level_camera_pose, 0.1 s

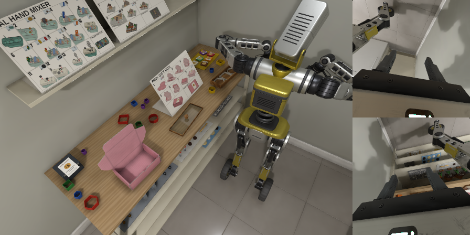R 738 990 1140, -34 91 23, -58 -1 -82, 72. L 585 990 1249, 33 91 -24, 57 0 82, 72. Base. Camera 1133, -7 74 67, 100 10 0
R685748535466591523442499418072 L646747562533591476557500582072 B500500500

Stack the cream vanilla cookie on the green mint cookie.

R684748535466591523442499418072 B545500500
